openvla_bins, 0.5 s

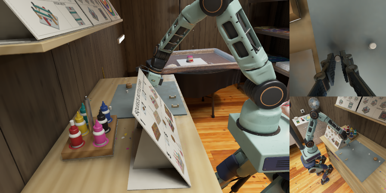R -7 40 1011, -31 88 37, -1 -39 92, 14. Base. Camera 1342, -7 -91 -40

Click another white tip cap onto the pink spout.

90 64 90 101 153 122 19 128 128 128
